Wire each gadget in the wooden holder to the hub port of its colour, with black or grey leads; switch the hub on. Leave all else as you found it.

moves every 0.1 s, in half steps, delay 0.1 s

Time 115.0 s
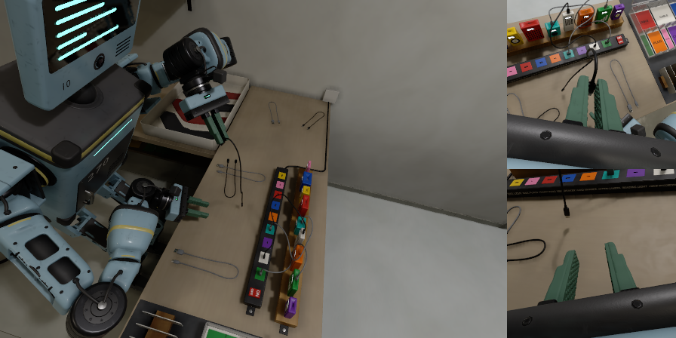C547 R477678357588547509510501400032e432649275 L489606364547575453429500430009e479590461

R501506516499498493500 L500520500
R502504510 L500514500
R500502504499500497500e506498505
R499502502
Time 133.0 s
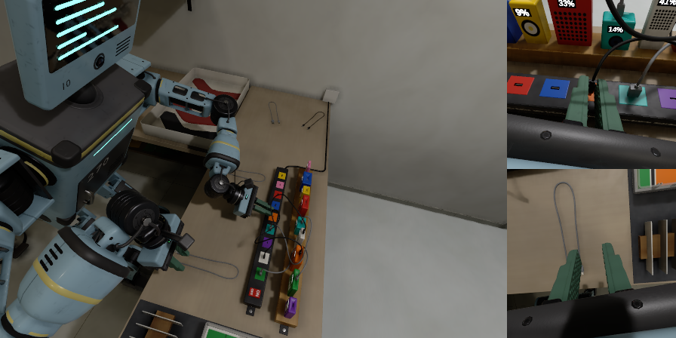C547 R470653303531595496486500401026e406619246 L533680359589543486476519405009e483634440

L507508499
L507508499
L507508499
L505508498
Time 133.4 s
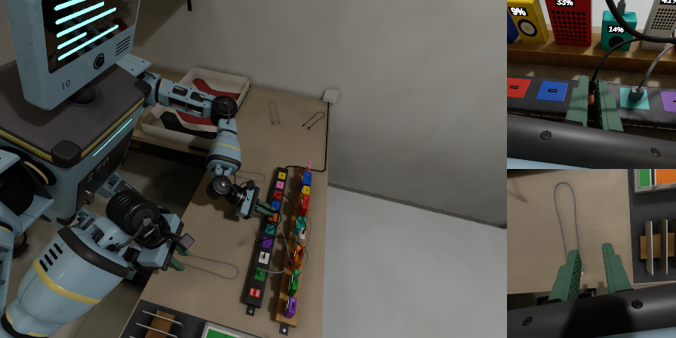C547 R469653303531595496486500401026e406619246 L535681358589542486476519405009e483635439

L507510499502500501500
L507510499
L507508499
L504508496498502499500
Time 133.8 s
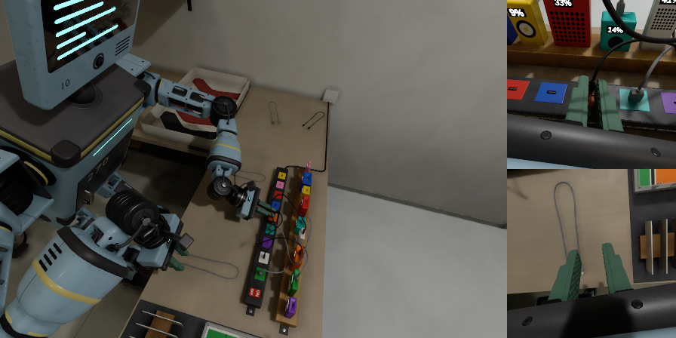C547 R469653303531595496486500401026e406619246 L535681358590542486476520405009e483635438

L502508492498502495500
L496508489498502495500
L494508490496502496500
L496508496487502500500
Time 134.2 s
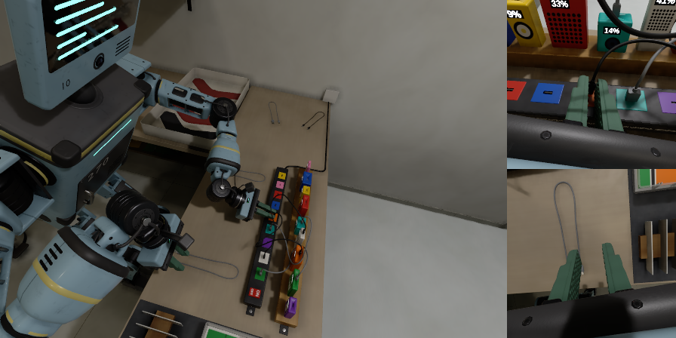C547 R470653303531595496486500401026e406619246 L535682357591538485476520405009e483636438

L496508498479502507500
L497508501475502510500
L496510503475502510500
L496518503486500511500
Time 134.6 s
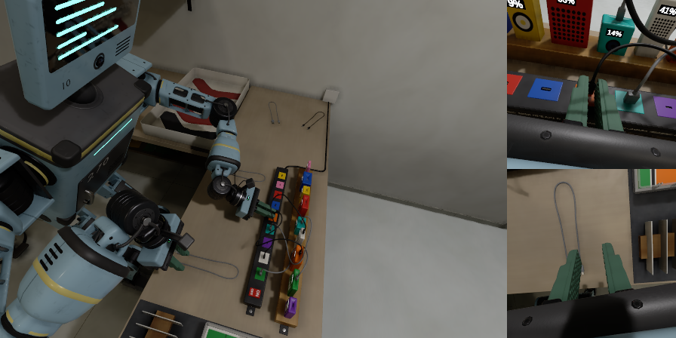C547 R470653303531595496486500401026e406619246 L535682358590538478475503403009e482638443

L497524501496500513500
L499530502503500517500
L499534502504502518500e502494496
R503502499 L499530502504500513500
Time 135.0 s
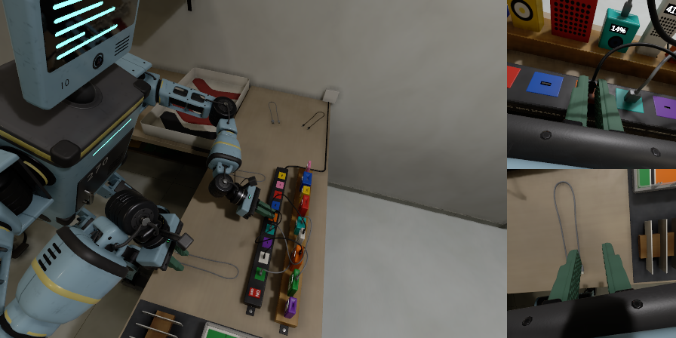C547 R469653303531595496486500401026e406619246 L535683358587544477475500403010e482638444

hold
L499528502499500497500
L497528501496500485500
L497528501496500480500
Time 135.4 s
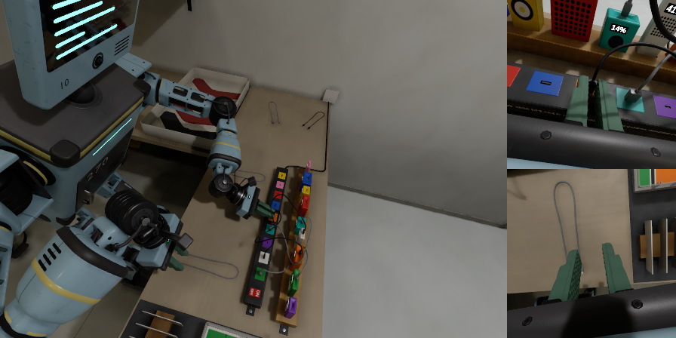C547 R469653303531595496486500401026e406619246 L535683358590536477476500403010e482639443

L497526501496502482500
L496526503497502492500
hold
hold
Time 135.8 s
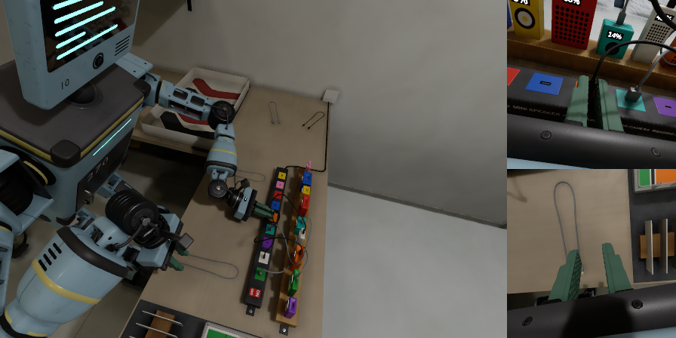C547 R469653303531595496486500401026e406619246 L535683358594525476475500403009e481643443

L499520502502500505500
L499516502503500504517
L500508500501500503500
L499500497499500502500
L496498494500502500500
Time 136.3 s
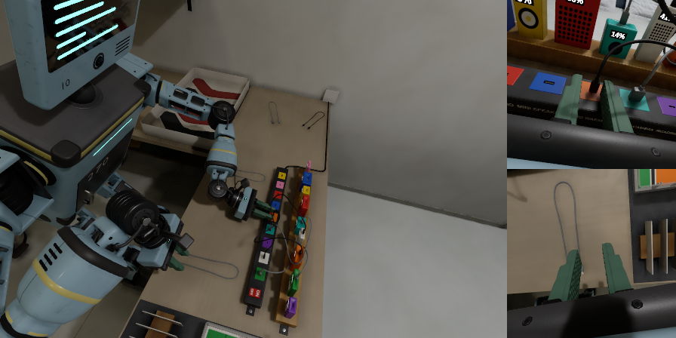C547 R470653303531595496486500401026e406619246 L535684359594525476476500403026e481643443

L492494498
L479490507
L465486512
L453474512
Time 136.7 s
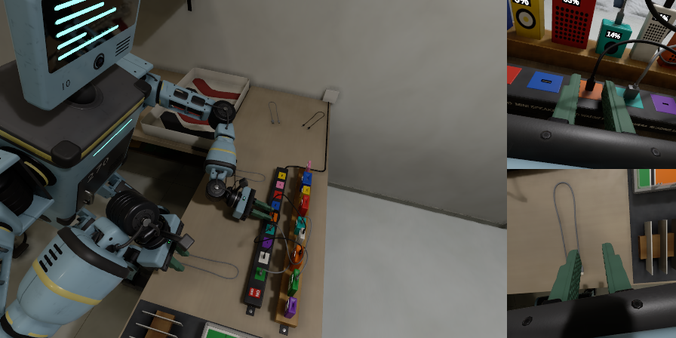C547 R470653303531595496486500401026e406619246 L531682359594525475475500403026e481642445

R500502500500502500495 L450462515
R503502504501510503500 L448452519500500504500
R508502511502518505500 L453450526503500508500e508468524
R516504521504534511500 L464460536505500516500
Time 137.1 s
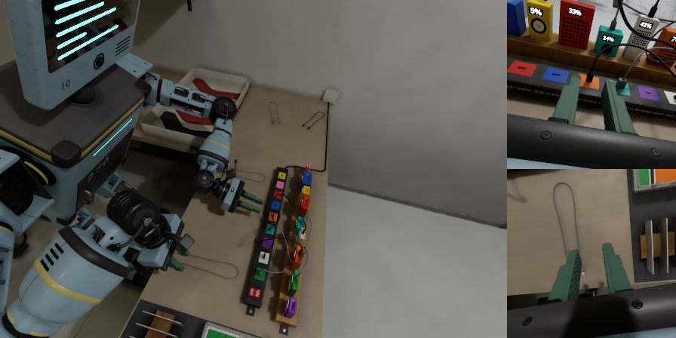C547 R470653303530595495481500402026e409619247 L520673363593527475474500403026e482638450

R522506531505552516500 L472472546506500523500
R526504538507562517500e570490544 L478480552509502527500
R527504540509566518500e564474546 L481484555510502530500
R529504541512566517500e556480544 L481484555510502530500
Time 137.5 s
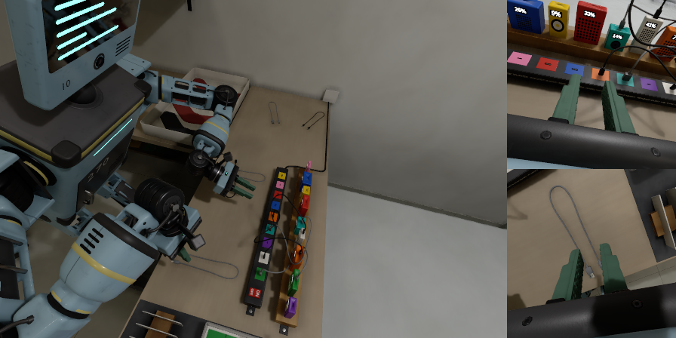C547 R475654310515598491445501417021e423616256 L514667373587544476473501404026e482630462

R528506543513566513500e546496539 L479484555510502530500
R529506544517568511500e541504539 L479482555509502531500
R531506545518568509500e531508531 L479482555509502531500
R531504545519568507500 L478482556510502530500
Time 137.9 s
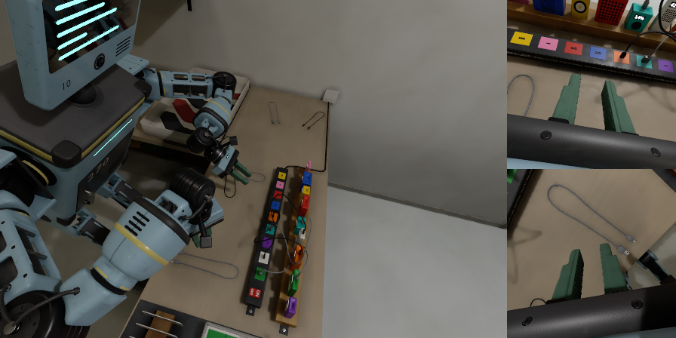C547 R481655320501600498411500454021e432616264 L509663385574564478471501404026e479623474

R533504546520566505500 L478482556510502530500
R535506547521566502500 L477484555509502531500
R537504547521566499500 L478480554509502531500
R537504547520568496500 L478480556512502530500
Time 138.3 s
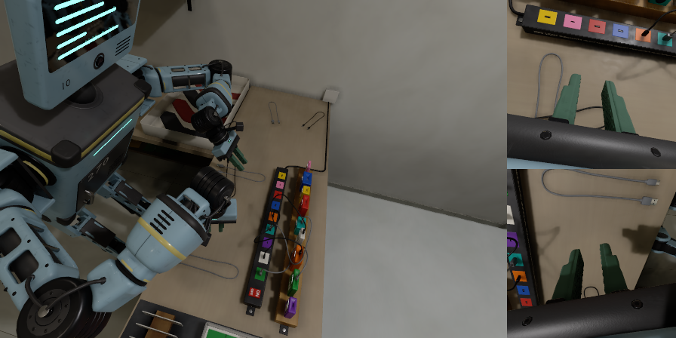C547 R489656330501599514400500503021e436620269 L504659397557580482469500405026e474616485

R537502546521566495500 L478480556512502530500
R537504543520564492500 L477480555510502530500
R535504538516560490500 L479482550509502527500
R528502530513546493500 L483486538507502521500
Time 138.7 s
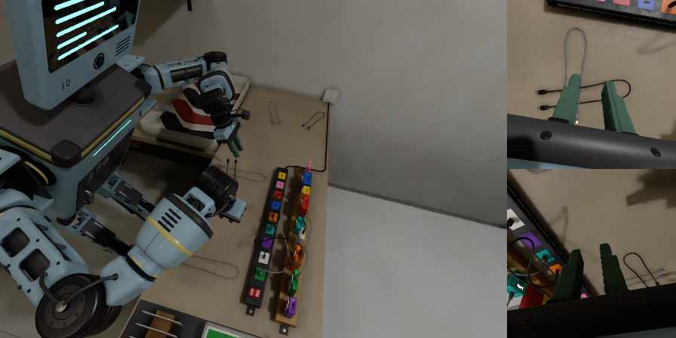C547 R497657340514596524413500550021e438623272 L499655409538591487467501406026e469612493

R520500519509530496500 L488490523504502515500
R510500507504516497500 L495496511
hold
hold
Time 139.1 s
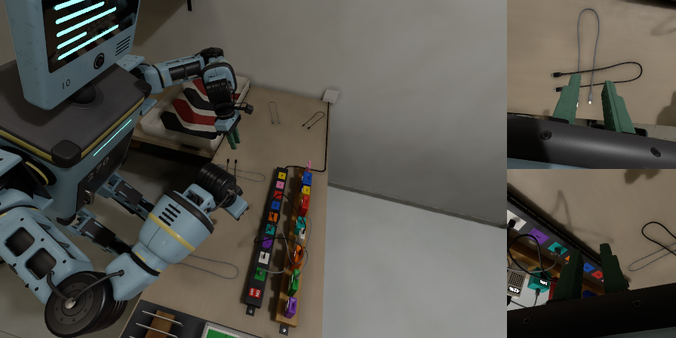C547 R500657343522594526425499567021e439624273 L497653414530595489466500406026e468612495

hold
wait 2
B500500506
B500500517
R499500502 B500499530
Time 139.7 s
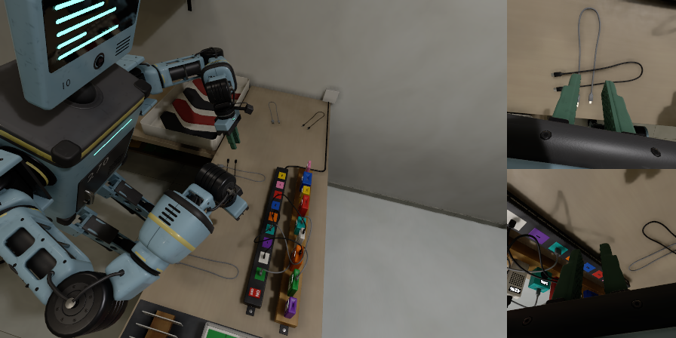C547 R501657345522594526424500565021e441624274 L497653415530595490467500405026e465612497

B500499541
B500499551
B500499560
B500499568
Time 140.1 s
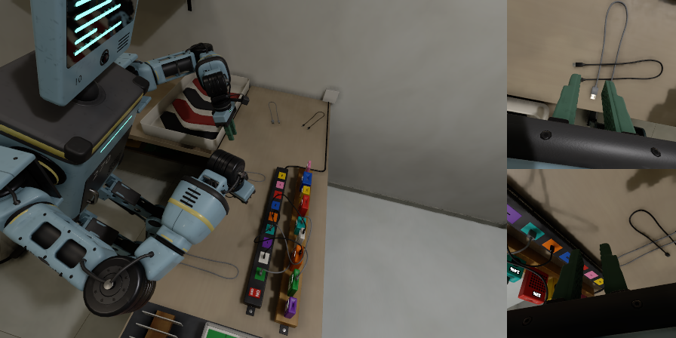C547 R505657363518594529416499554021e457624286 L492653432531595494480500402026e448612509

B500499572
B500498575
B500498575
L500500500 B500498574
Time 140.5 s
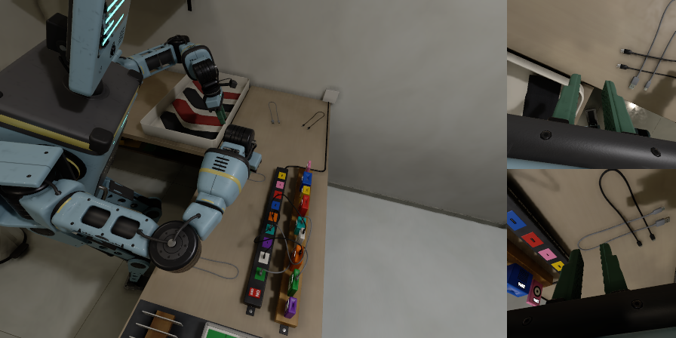C547 R507657393511594532406499534021e478624308 L478653457532595501503500400026e418612523

B500499570
B500499566
B501499559
B501499549
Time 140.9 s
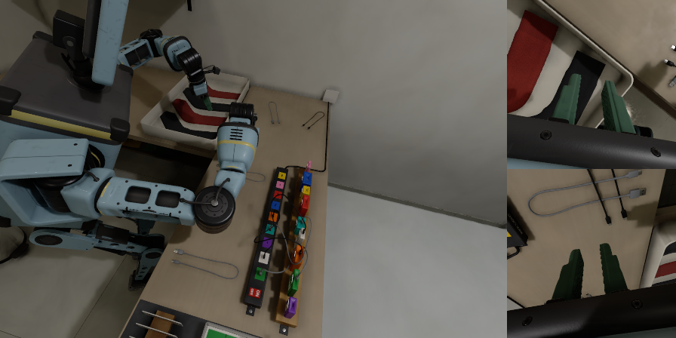C547 R502657421504594533401500514021e491624331 L461653478531595507524500403026e389612530

B500499540
B500499528
B500500516
hold
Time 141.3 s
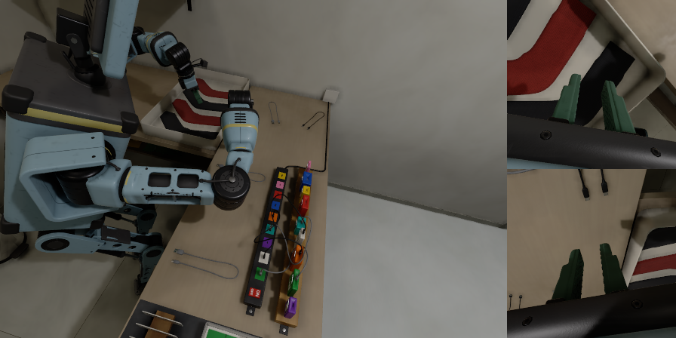C547 R498657435501594534400500503021e496624342 L451653487530595511534500406026e376612531

hold
hold
hold
hold
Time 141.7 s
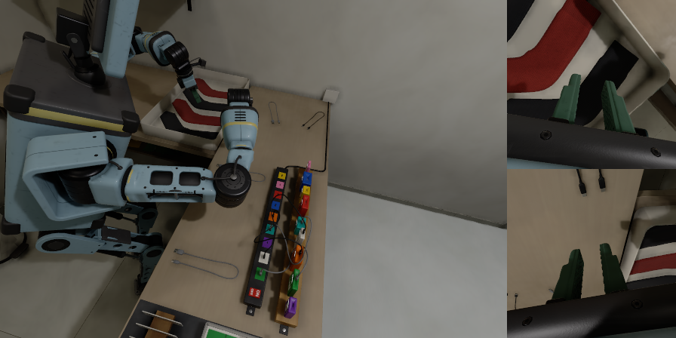C547 R498657435501594534400500503021e496624342 L450653487530595511535500406026e376612531

R500510500
R500526500
R499546502
R497562501
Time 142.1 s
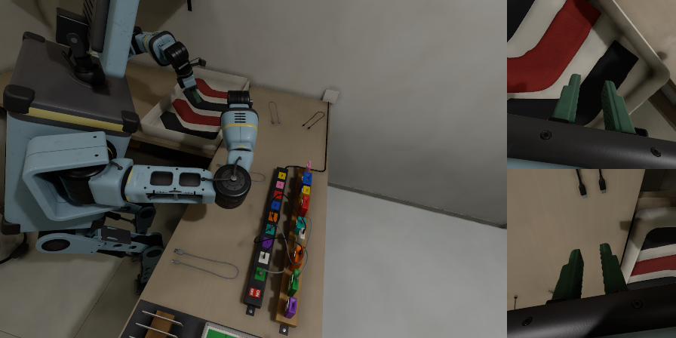C547 R498661435501594534400500503021e496627342 L450653487530595511535500406026e376612531

R497568501
R497568501
R499552502
R499532502
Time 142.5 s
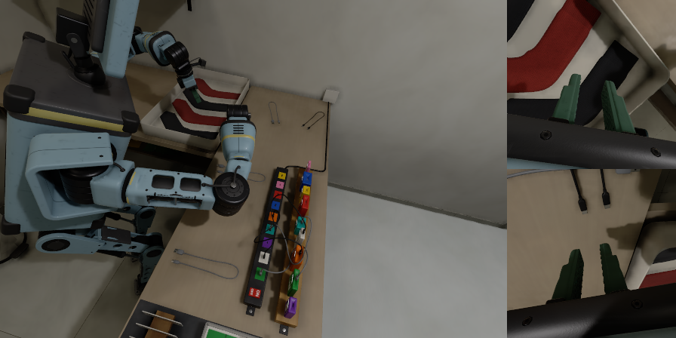C547 R497675436500594534400499503021e494635341 L450653487530595511535500406026e376612531

R499514502
hold
hold
R501508494501498498500
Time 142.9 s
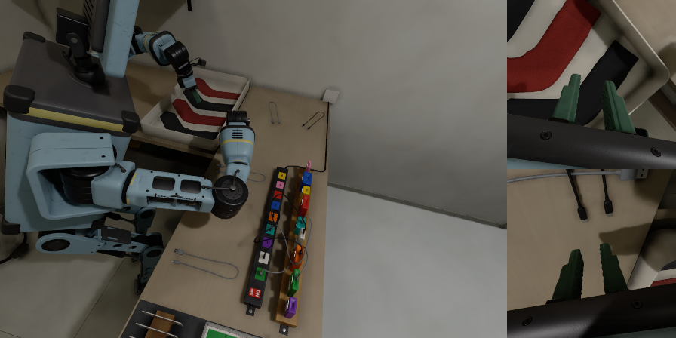C547 R497678436501594534400500503021e494636341 L450653487530595511535500406026e376612531

R501518489
R503532481
R503540477e497512474
R502542479500498500500
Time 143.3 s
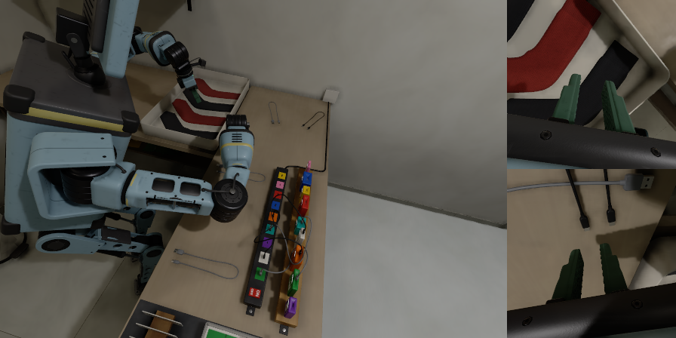C547 R498683433501594534400500502021e494638337 L450653488530595511535500406026e376612531

R501538485
R502530492
R500524496
R500516500
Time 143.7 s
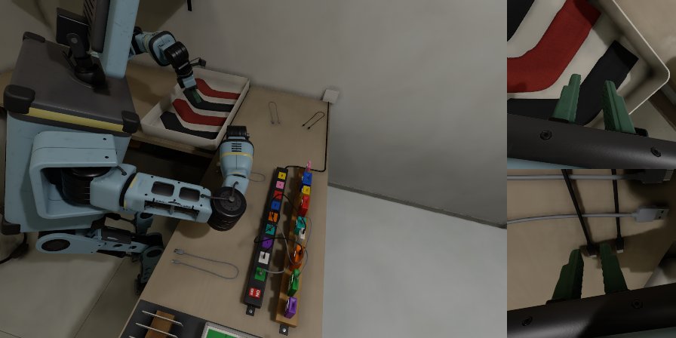C547 R498691430501594534400501501021e493641334 L450653487530595511535500406026e376612531

R500510500
hold
hold
R500504500499498502500
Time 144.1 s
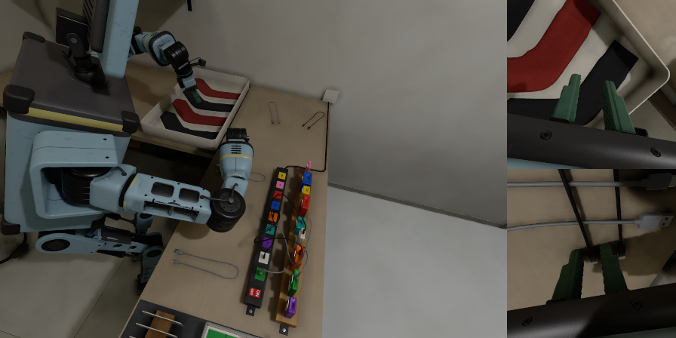C547 R498692430501594534400500501021e493642334 L450653487530595511535500406026e376612531

R500502500500496500479
R500502500500498500500
hold
hold
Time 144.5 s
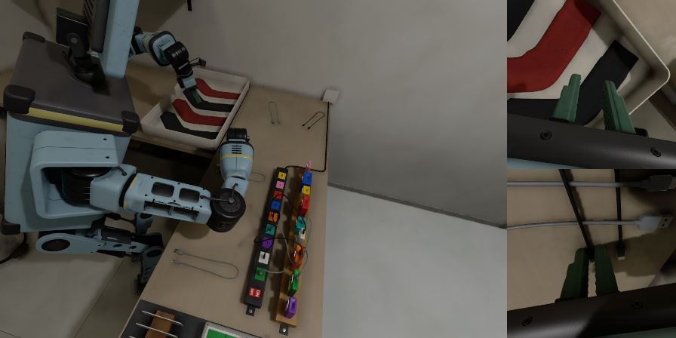C547 R498692430500594534400500499009e493642334 L450653487530595511535500406026e376612531

R502500501
R502494501
R501484498500498500500
R497468492498492499500
R496454485494486499500
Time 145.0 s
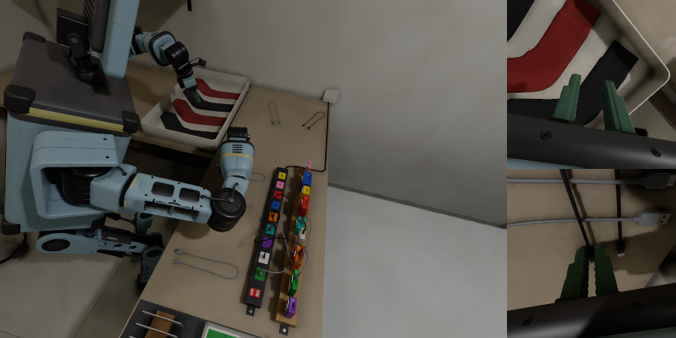C547 R498689429499594534400500497009e493640334 L450653488530595511535500406026e376612531

R494440468486470497500
R494434450479454496500
R492428440476444495500
R489428436473440491500e510440494
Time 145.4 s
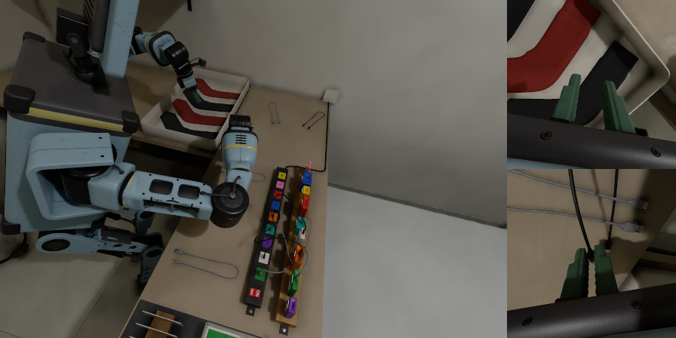C547 R496674420494598520406501466009e495630332 L450653487530595511535500406026e376612531

R493428434475438487500e507438490
R496426433476436486500
R498426436477436484500
R503428441479438480500e498426481
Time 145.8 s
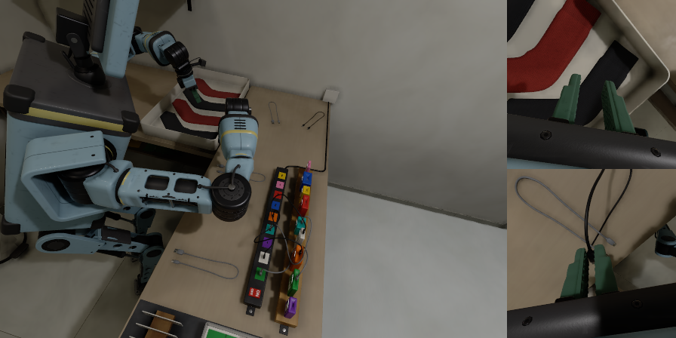C547 R495658405501600501432501426009e496618329 L450653487530595511535500406026e376612531

R506434447482440478500e494416468
R510434449488438476500e488424461
R513436453490436475500
R514436455492438476500
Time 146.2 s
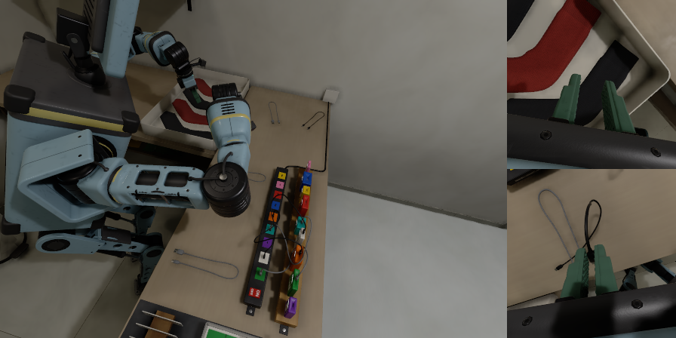C547 R497644394521598496474501404009e494603321 L450653488530595511535500406026e376612531

R513436457495438475500
R513434462498438472500
R511438465502440474500 L503500495500502496500
R508442470505444476500 L506500487498506490500
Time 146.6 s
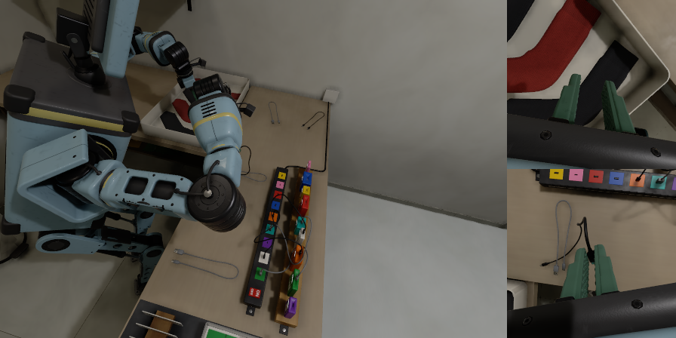C547 R500630385540591509520500402009e490599307 L451653487531594511534499406026e376612531

R507448481506448479500 L513500475497514479500
R503454490507452481500 L519500462496522467500
R499458497509456482500 L523500454497526458500
R500462500510458485500 L528498449496528455500
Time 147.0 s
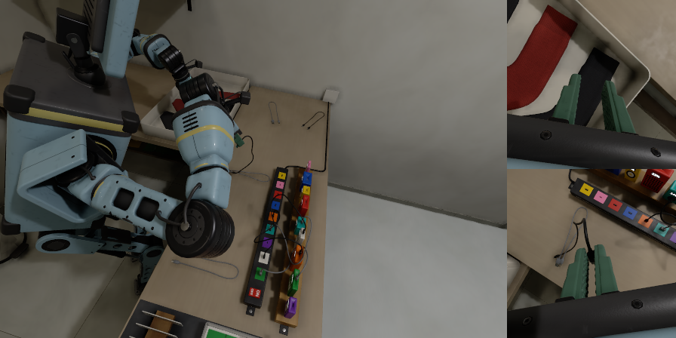C547 R501619383546583530554500416009e484601295 L454653480553585503519491402026e371615532

R499464502511458487500 L531498446494530454500
R499462502513460488500 L536498446495530453500
R497460501513462488500 L537498449495530453500
R495454502512466490500 L536498451495530453500
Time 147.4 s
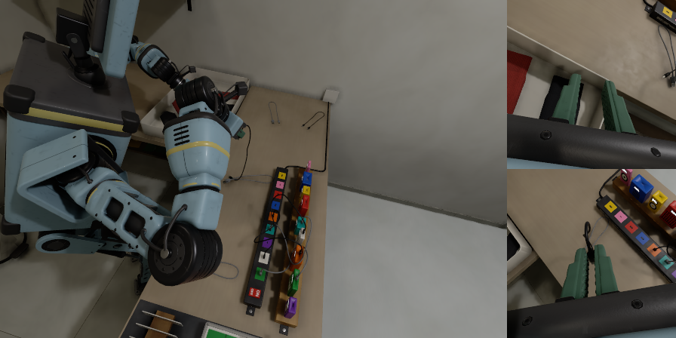C547 R500610383542576550577500436009e479603286 L462652468577562485492486401026e367623532

R496442503510476494500 L527498451494528454500
R499430502506486496500e500480504 L517498448495528457500
R500422500e505466516 L505494445495526457500
R500418500500498500500 L499490444494526459500
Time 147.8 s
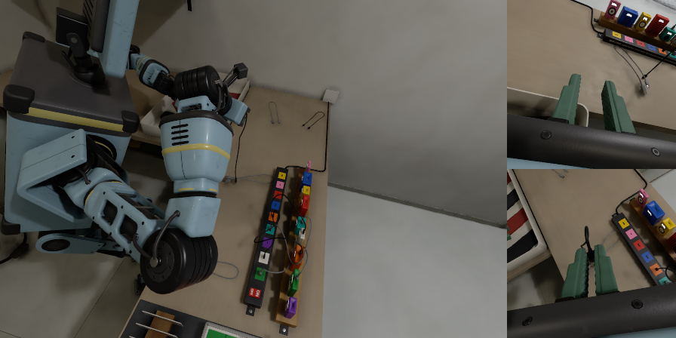C547 R500596383537571559584500446009e478600286 L466651456588533466468490406026e364633531

R499418502 L502490447496526460500
R500424500 L507492454496522462500
R502442501 L508496466496516471500
R502462501 L506498479498512481500
